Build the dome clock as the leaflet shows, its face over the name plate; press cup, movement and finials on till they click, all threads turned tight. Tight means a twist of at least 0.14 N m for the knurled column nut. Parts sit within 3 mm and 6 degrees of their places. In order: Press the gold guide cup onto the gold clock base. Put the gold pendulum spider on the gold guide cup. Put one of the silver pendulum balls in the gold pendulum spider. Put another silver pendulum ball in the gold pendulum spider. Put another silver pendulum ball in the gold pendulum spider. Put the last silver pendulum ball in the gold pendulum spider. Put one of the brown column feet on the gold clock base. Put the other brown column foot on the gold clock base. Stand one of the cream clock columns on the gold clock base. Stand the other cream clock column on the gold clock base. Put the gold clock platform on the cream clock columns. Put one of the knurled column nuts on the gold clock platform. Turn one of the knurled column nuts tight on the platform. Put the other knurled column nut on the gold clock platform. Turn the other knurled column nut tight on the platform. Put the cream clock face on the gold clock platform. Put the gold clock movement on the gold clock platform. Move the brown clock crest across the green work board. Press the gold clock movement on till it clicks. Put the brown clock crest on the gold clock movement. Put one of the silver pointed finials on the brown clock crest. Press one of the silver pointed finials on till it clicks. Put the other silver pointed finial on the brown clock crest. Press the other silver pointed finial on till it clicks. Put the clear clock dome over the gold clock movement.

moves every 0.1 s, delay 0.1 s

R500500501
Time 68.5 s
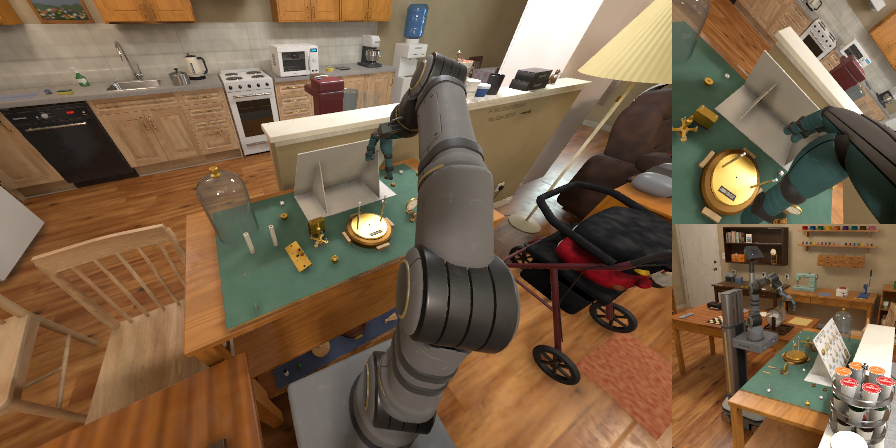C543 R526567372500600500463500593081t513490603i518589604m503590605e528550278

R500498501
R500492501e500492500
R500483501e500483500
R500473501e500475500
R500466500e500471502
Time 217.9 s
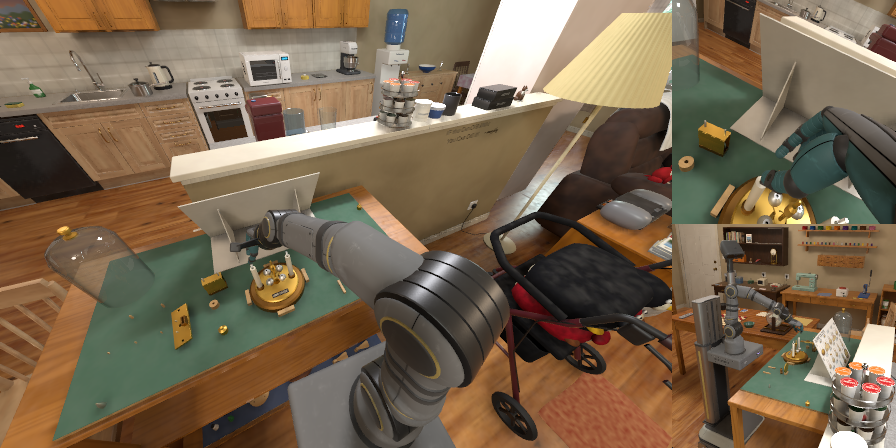C543 R444617344463591483458500591010t513524605i513555605m506537563e523549273

Rt499492502i500510502m499501510
Rt499480502i503522502m498510528
Rt500472499i506528499m497536539
Rt501475497i506522498m499545532
Ri505513497m502538514
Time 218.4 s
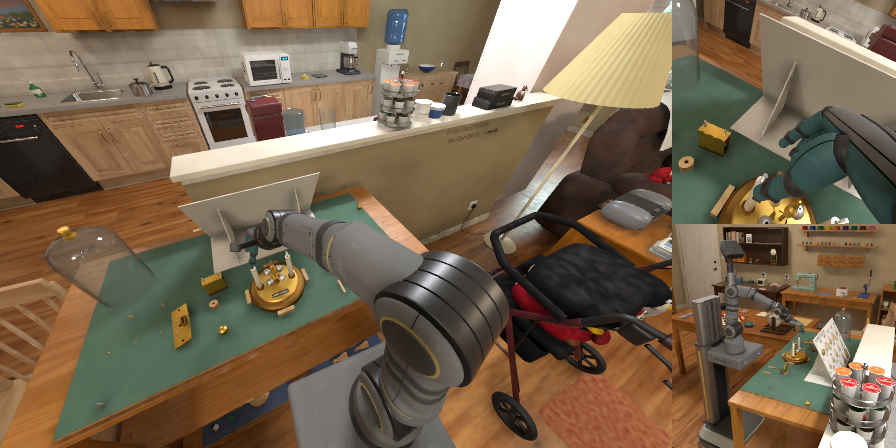C543 R444617344463591483458500591043t512506607i515576607m504546591e523549273

Rt500492498m503523502
Rm502512499
hold
R497502499500498499500t500505501i500496500m500492500
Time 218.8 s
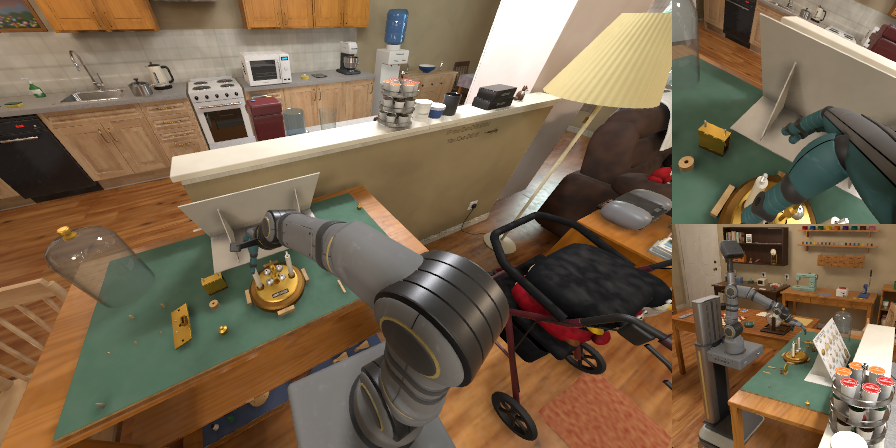C543 R444617344463591483458500591081t513490603i520586605m506587605e523549273

R489505495500494498500t500511501i500490500m500488500
R477510490500485496500t500512501i500491500m500488500
R464514485500474493500t500512500m500488500
R456518481501465491500t500511500i501493499m500488500
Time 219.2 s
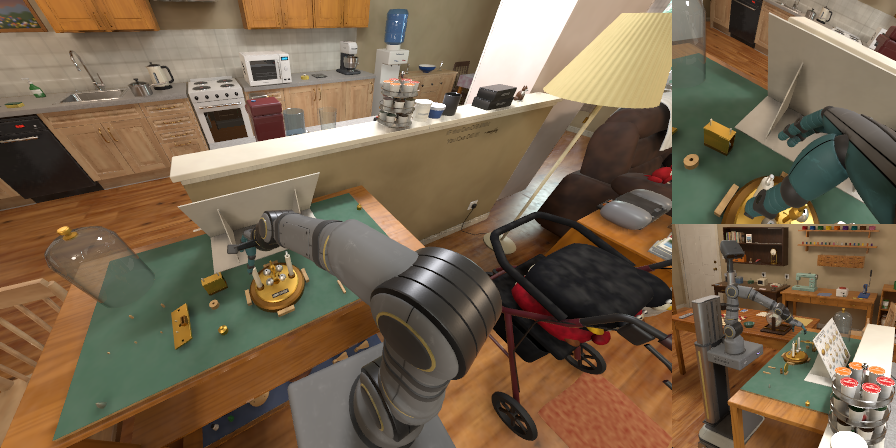C543 R441618342465592481453500588065t513499605i519576606m506578605e522550275

R453519479502459489500t500511500i500491499m500488500
R455518479504457489500t500512500i500490500m500488500
R457517480505456489500t500511500i500488500m500490500
R459516481506455490500t500509500i500489500m500495500
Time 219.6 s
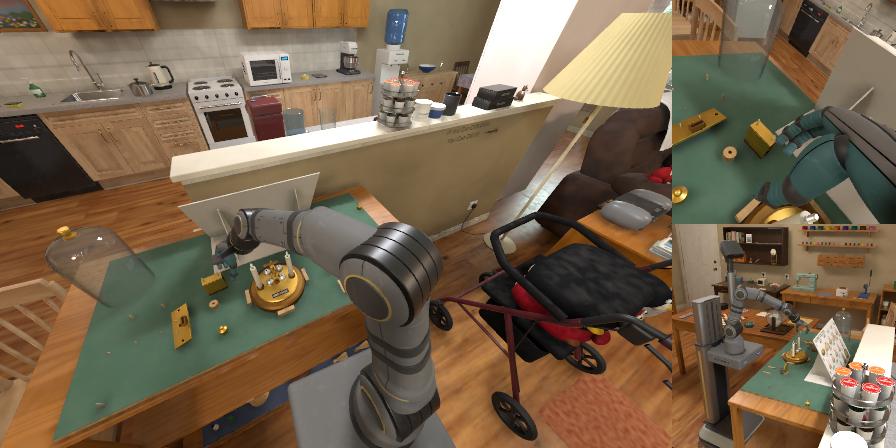C543 R428624336486595473423506563041t513512605i520567605m505563605e514552287

R460516481507455491500t500503500i500494500m500497500
R461516480508455492500i500499500m500499500
R461517479509456493500t500504499i500498499m500497499
R461519479510456494500t500502500i500499500m500499500
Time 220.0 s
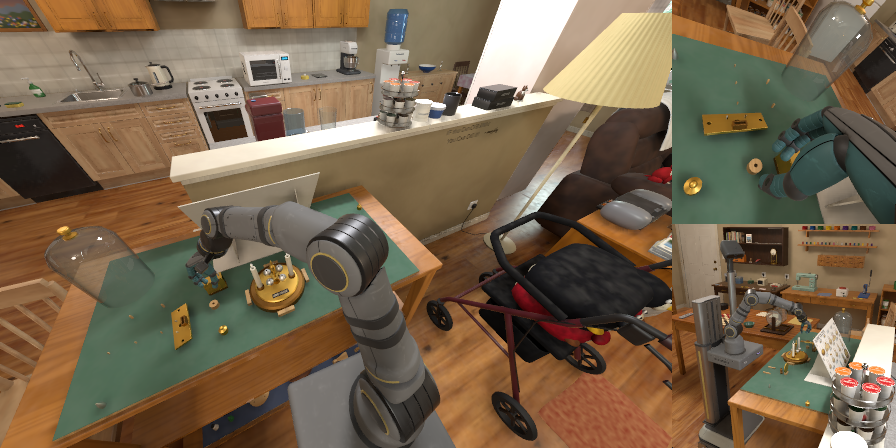C543 R416629330509597479403513521026t513519605i520558605m505558605e503560299

R460522478511456495500t500503500i500498500m500499500
R461527478512457496500t500506498i500496499m500497499
R461534477512458498500t499500500i501500500m500501500
R466537481510465499500t500498500i500501500
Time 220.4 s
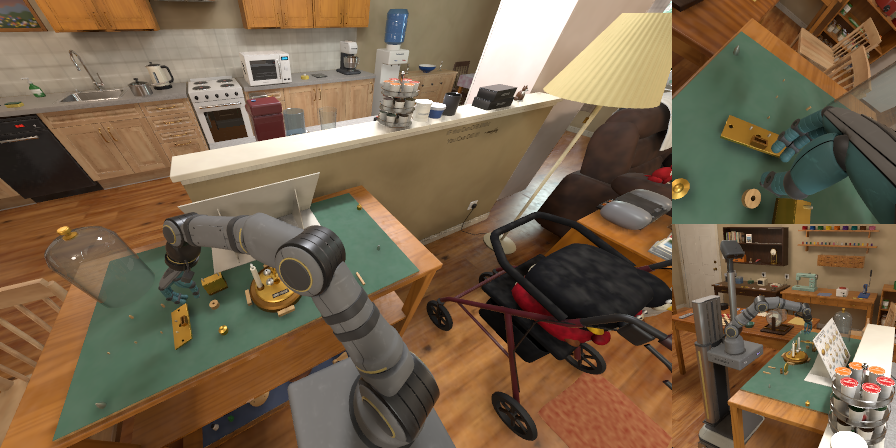C543 R404636323521598497405520476020t513523604i520556605m505556605e490572305

R476536486507476500500t500497501m500502501
R487527492504487500500
R495516497
hold
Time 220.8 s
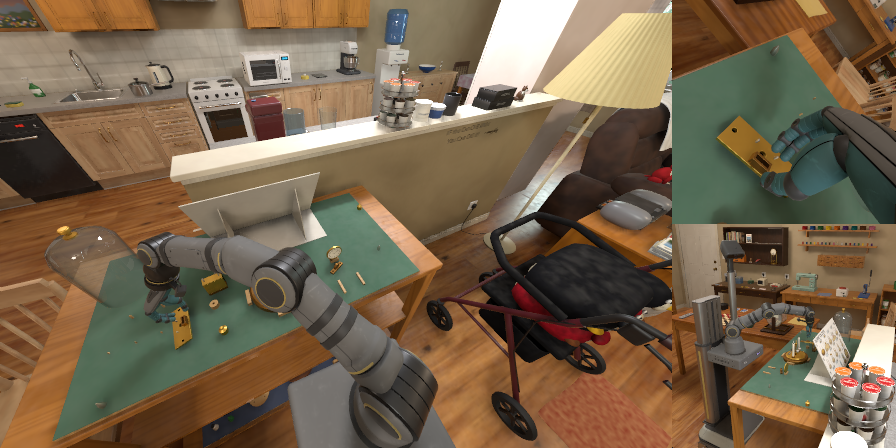C543 R395647319521597513417525449022t513522604i520557605m505557605e479584304

R500502500
hold
hold
hold
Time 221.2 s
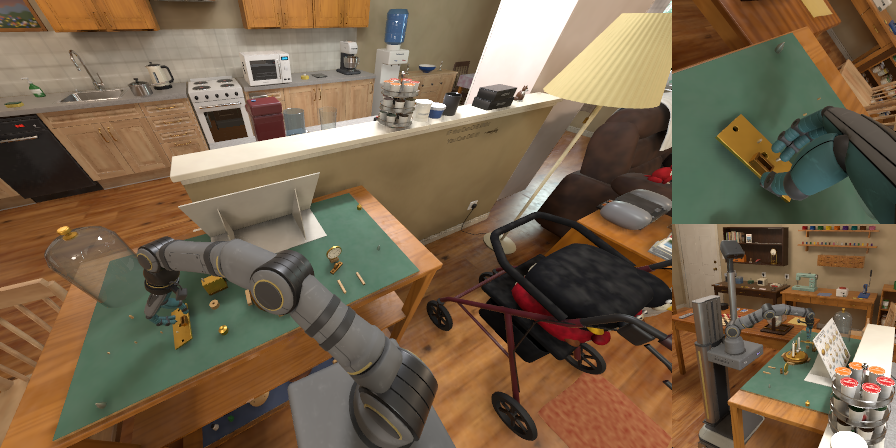C543 R394649318521597514418525448022t513522605i520557605m505557605e478585304

hold
hold
R501498500
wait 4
R501505501500500499500
R501510501
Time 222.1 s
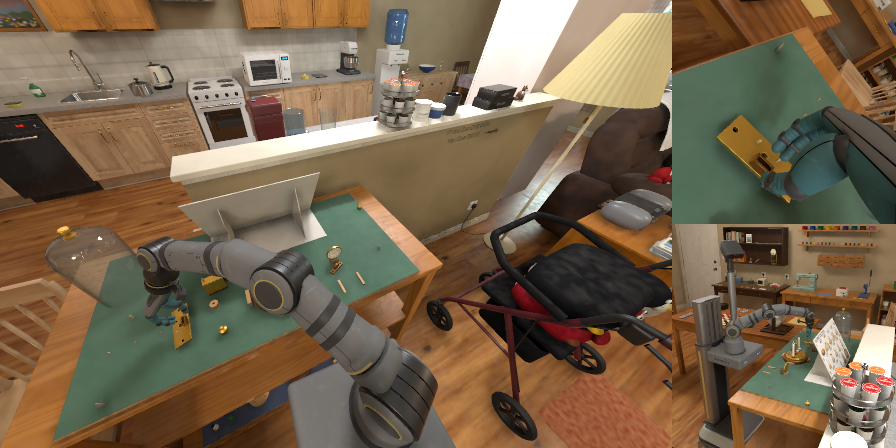C543 R394649318521597514418525448022t513522605i520557605m505557605e478585304

R501516501500500498500
R500517501t500503500i500498500m500497500
R501515501i500499500m500498499
R501512501t501507499i500498500m500497499
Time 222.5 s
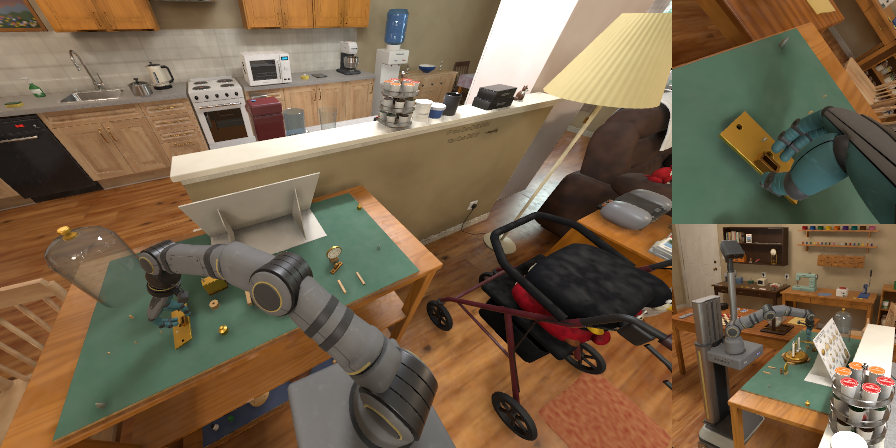C543 R394653318522597514418526448021t513522605i520556605m505556605e477587304

Rt500504500i500497500m500495500
Rt500504500i500496500
Rt500503500i500496500m500496500
Rt500504500i500496500m500501500
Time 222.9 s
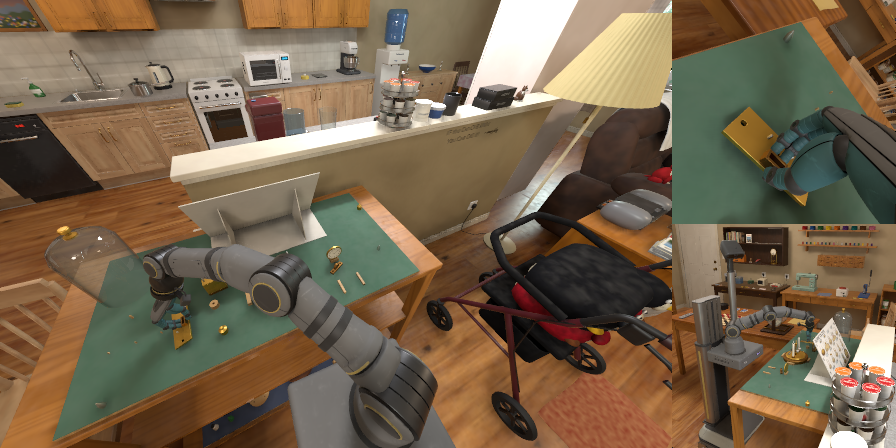C543 R394656319522596514419526448012t513528604i520553605m506552605e477588305

Rt500502500i500496500m500501500
Rt500502499i500499499m500498499
Rt500507497i499497498m500495498
Rt501512496i499495498m499493498
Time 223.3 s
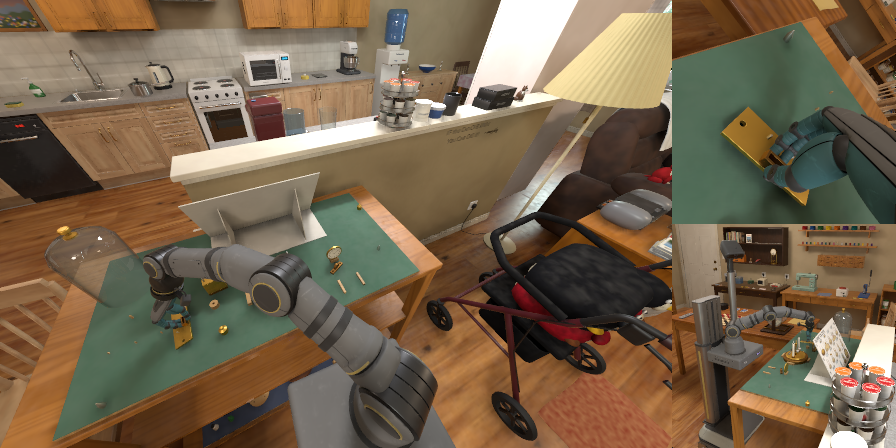C543 R394656319522597514418526448010t513529605i520551606m506552605e477588305

Rt501512495i499494498
R501498500t501512496
R501490501m500493497
R502480501500501500500
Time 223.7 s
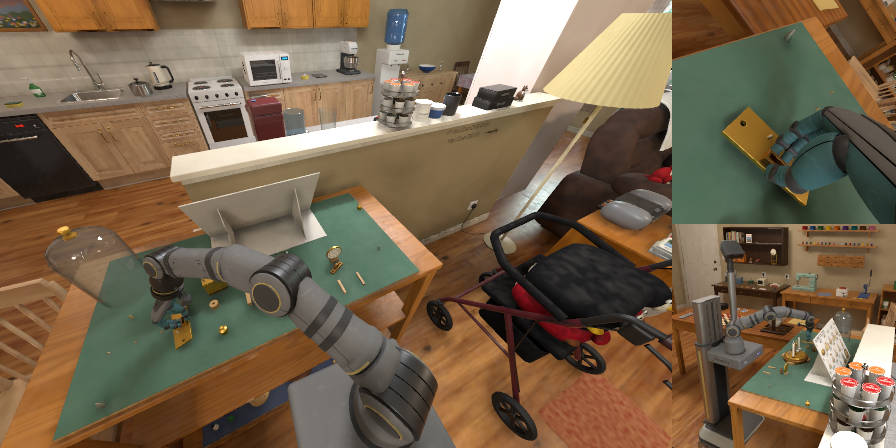C543 R395656318522596514419526448007t513531604i520551605m505551605e477588305

R506463503499506501500
R512449506499514502500
R523439511498524504500
R532437515498532506500
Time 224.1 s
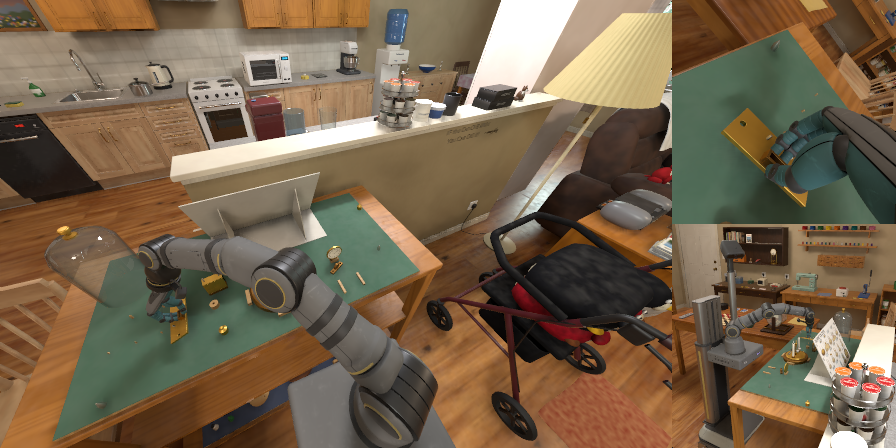C543 R396645319522597511415525455007t513531604i520551605m506551605e480583304

R541441518498539508500
R546448520498543509500
R550455521499545509500
R551461522500545509500
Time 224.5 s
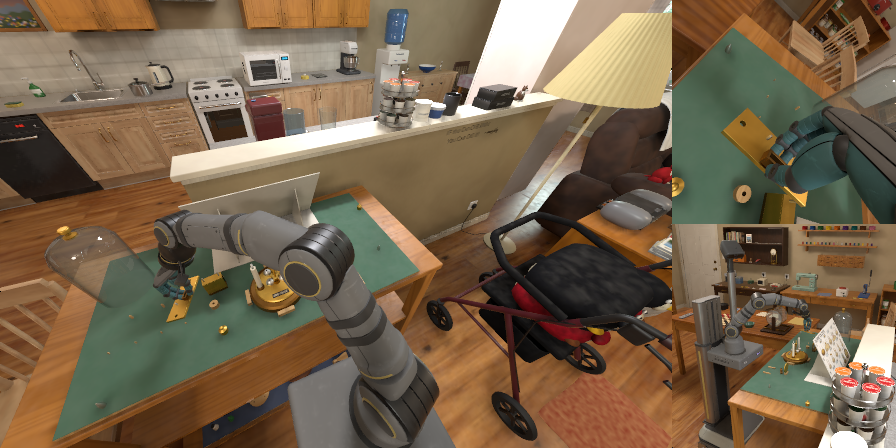C543 R408627324517599501402517492007t513531604i520551605m506551605e495565300

R553466522501545508500
R554471523502545508500
R557476524504545508500
R560480525505545507500
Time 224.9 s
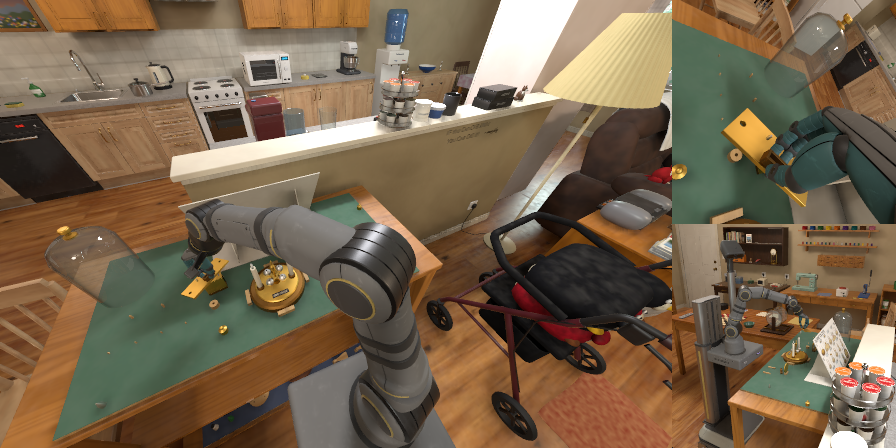C543 R424617331507600497409507540007t513531604i520551605m506551605e510553287

R564487526506544507500
R566493527506543506500
R564502527506537504500
R557508524505531503500
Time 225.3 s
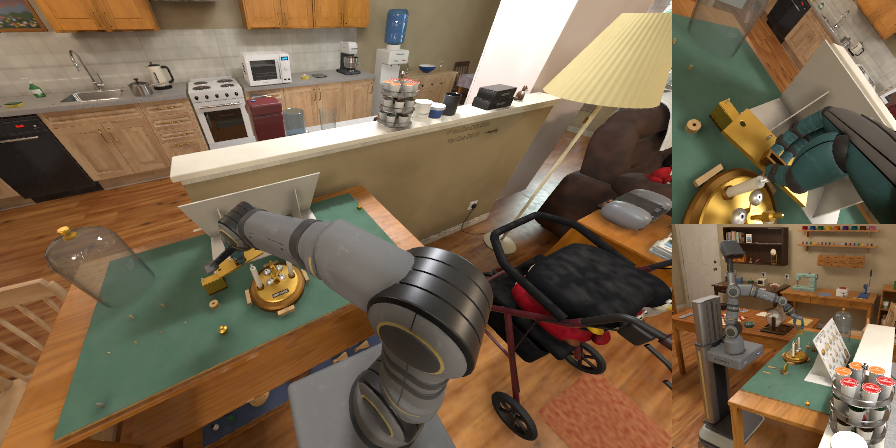C543 R443613339498600501437498578007t513531604i520551605m506551605e522549275

R541514518504520501500
R526516511502512500500
R512513506
hold
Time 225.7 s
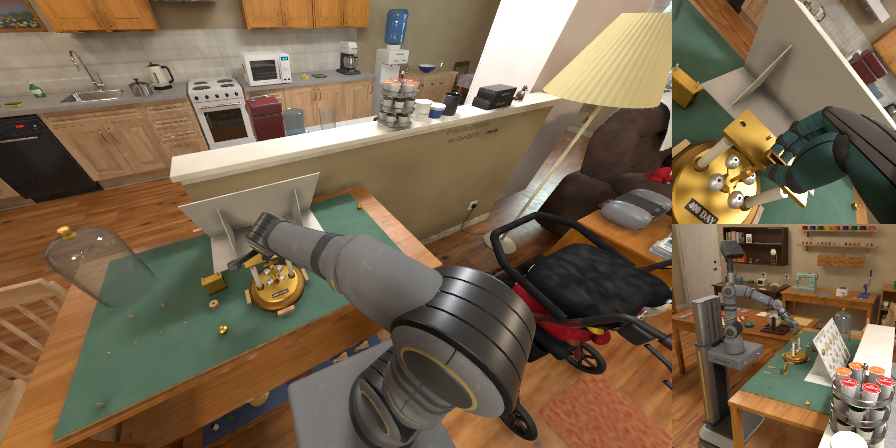C543 R455618345496600506456493590007t513531604i520551605m506551605e526549269

Rt502510496
hold
hold
hold
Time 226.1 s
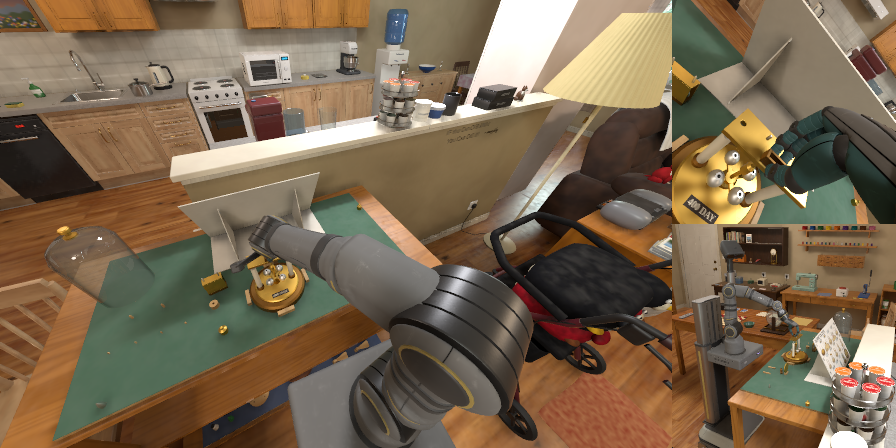C543 R456619345497600506457494590007t513531604i520551605m506550605e526549269

hold
R500500501
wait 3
R500499501501500501500
R500501501503498502500
R501502501504496503500
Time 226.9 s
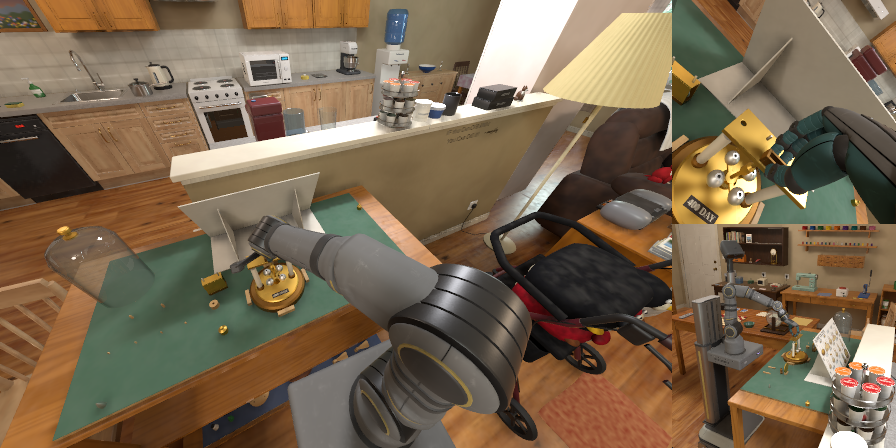C543 R456619345497600506457493590007t514531604i520551605m506550605e526549270

R501503501
R501503501
R500503501501499501500
R500503500
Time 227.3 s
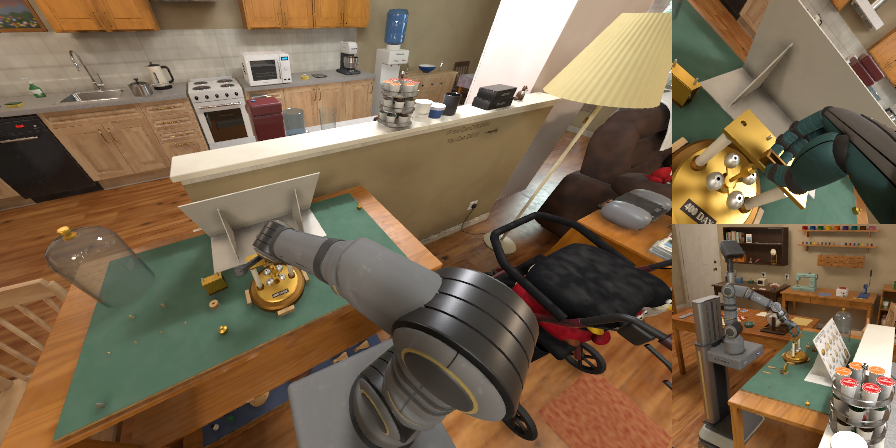C543 R456620345494599509454489588007t514531604i520551605m506550605e527549269

R500503500
R501503500
R501504501
R501505501t500510497
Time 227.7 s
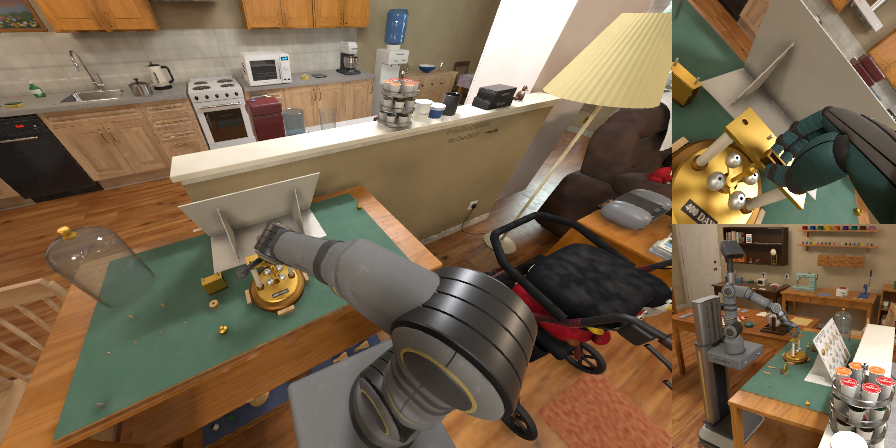C543 R456621345494599510454489588007t514531604i520551605m506550605e526549269

R500505501
R500506501
R500507500
R500499501
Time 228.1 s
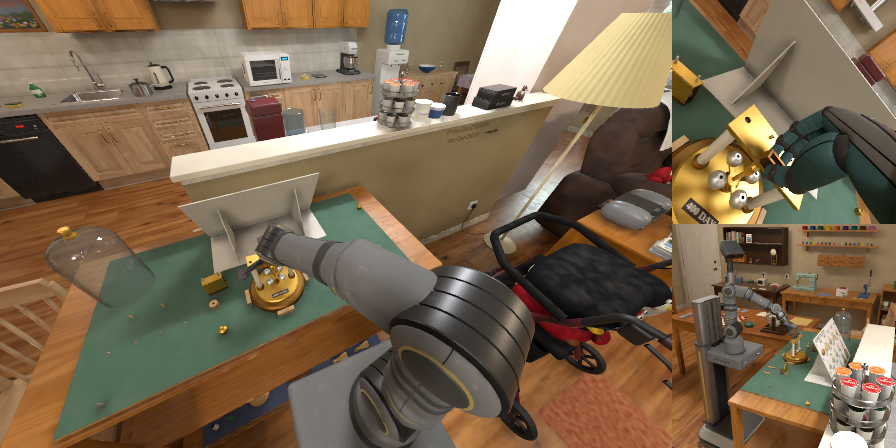C543 R456622345494599510454488588008t513530604i520550604m505549605e526549269

hold
Rt500513496
hold
hold
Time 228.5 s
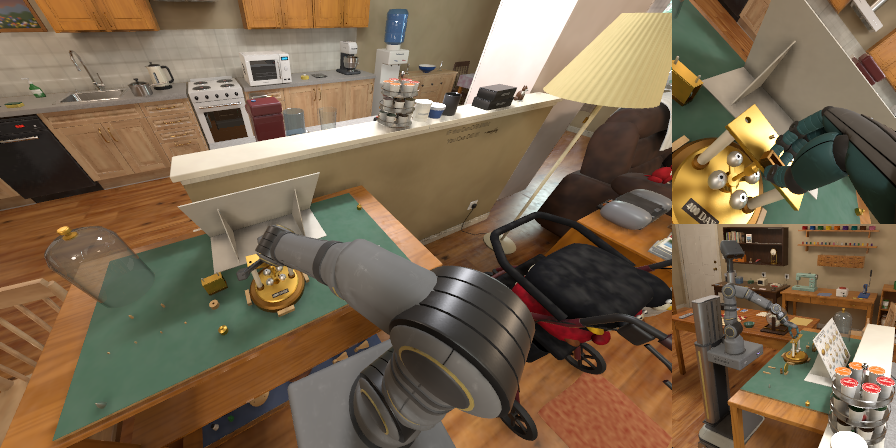C543 R456622345494599510454489588007t513529604i520549604m505549605e526549269

hold
R500495501
R500491500
R500490500
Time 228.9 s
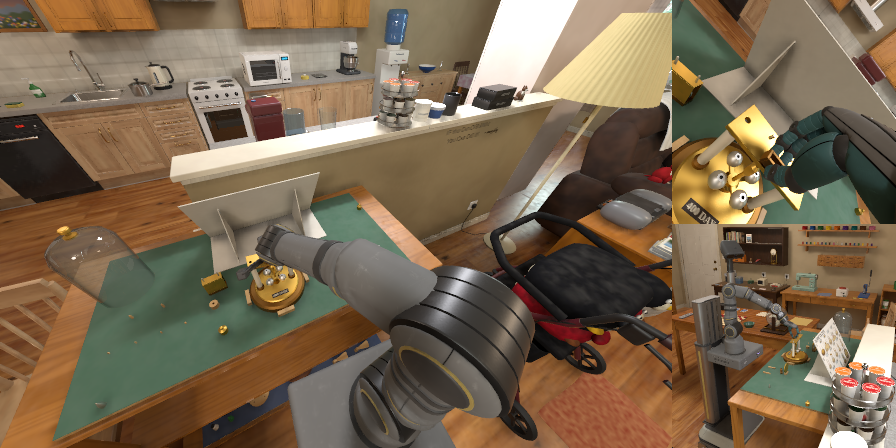C543 R456622345494599510454489588007t513530604i520550605m505549605e526549269

hold
hold
hold
hold
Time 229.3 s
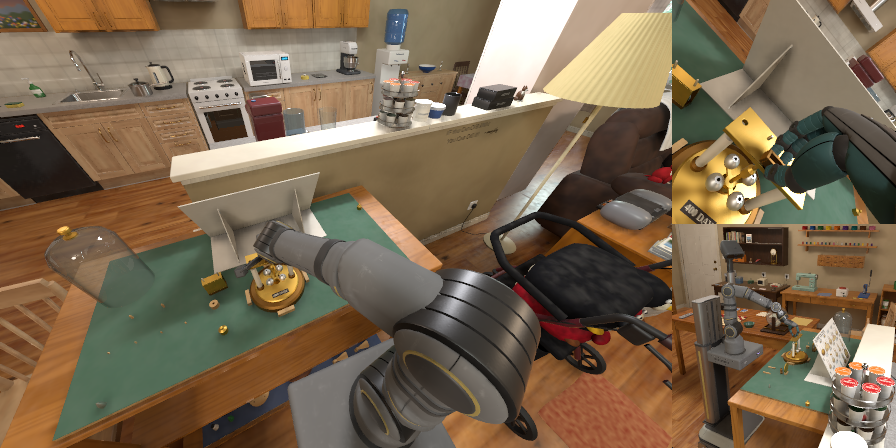C543 R456620345494599510454489588007t513530604i520550605m506550605e527549268

R500500503499500496500
R500502504499500493500
R500502505499500493500
R500501503
hold
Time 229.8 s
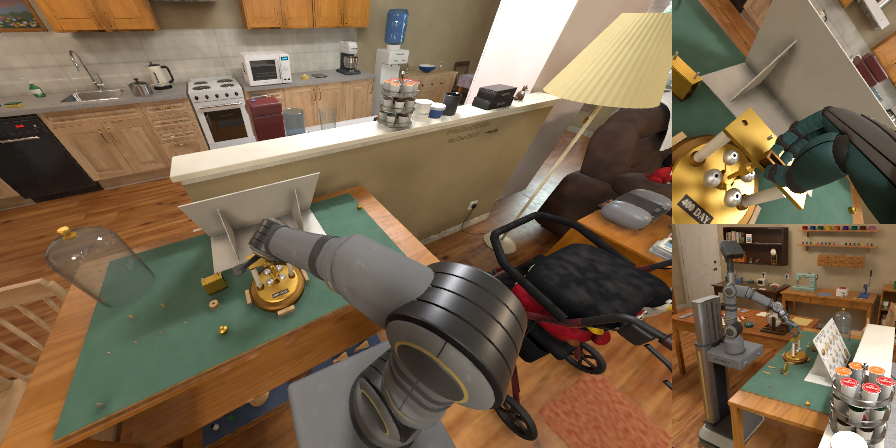C543 R456620346500600509453492588007t513530604i520550605m506550605e525549270

hold
hold
R500500501499500500500
R500500501498500500500
R500501501497500499500
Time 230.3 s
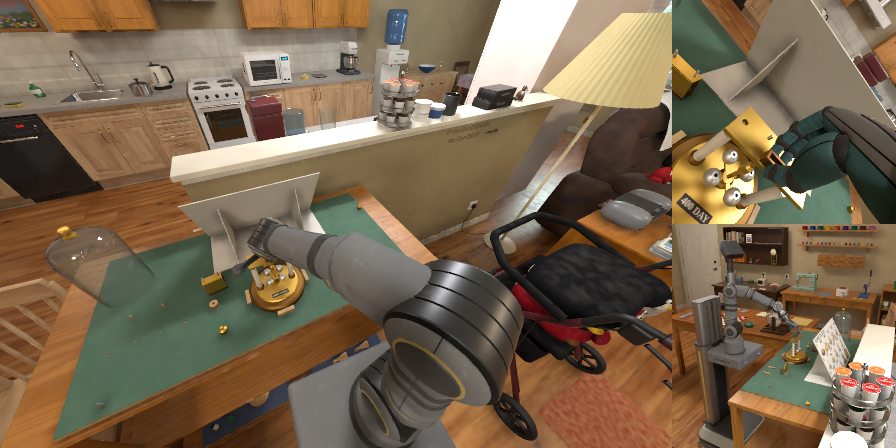C543 R456620346501600508453493588007t513530604i520550605m506550605e525549271

R500502501
R500503501
R500504501
R500504501
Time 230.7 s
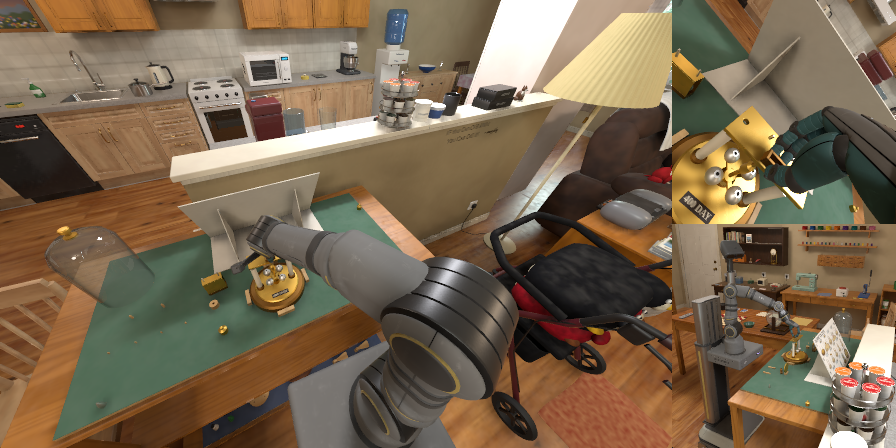C543 R456621346501600506453495588007t513530604i520550605m505549605e524549272

R500499501
R500499501500500500500
hold
hold
